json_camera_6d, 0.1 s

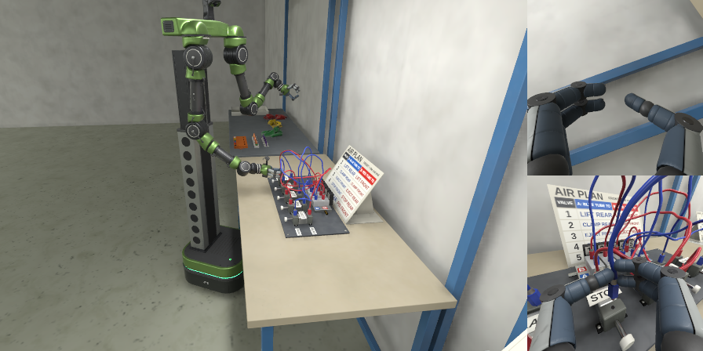R 119 -9 1702, 92 21 -34, -38 24 -89, 1, tips 0 -10 129, 12 7 131, -12 9 131. L 264 -611 2232, 85 35 -40, 8 66 74, 23, tips 0 21 130, 12 -20 130, -12 -20 131. Base. Camera 804, 0 -91 -40
{"right": {"position": [0.119, -0.009, 1.702], "rotation": [0.104, -0.947, -0.305, -0.385, 0.245, -0.890], "gripper": 0.001, "thumb": [0.000, -0.010, 0.129], "index": [0.012, 0.007, 0.131], "middle": [-0.012, 0.009, 0.131]}, "left": {"position": [0.264, -0.611, 2.232], "rotation": [-0.529, 0.659, -0.535, 0.075, 0.664, 0.744], "gripper": 0.023, "thumb": [0.000, 0.021, 0.130], "index": [0.012, -0.020, 0.130], "middle": [-0.012, -0.020, 0.131]}, "base": [0.000, 0.000, 0.000]}

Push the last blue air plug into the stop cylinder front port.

{"right": {"position": [0.119, -0.007, 1.703], "rotation": [0.111, -0.946, -0.304, -0.384, 0.241, -0.891], "gripper": 0.000, "thumb": [0.000, -0.004, 0.125], "index": [0.012, 0.001, 0.128], "middle": [-0.012, 0.003, 0.127]}, "left": {"position": [0.264, -0.611, 2.232], "rotation": [-0.529, 0.659, -0.535, 0.075, 0.664, 0.744], "gripper": 0.024, "thumb": [0.000, 0.022, 0.129], "index": [0.012, -0.020, 0.130], "middle": [-0.012, -0.020, 0.131]}, "base": [0.000, 0.000, 0.000]}
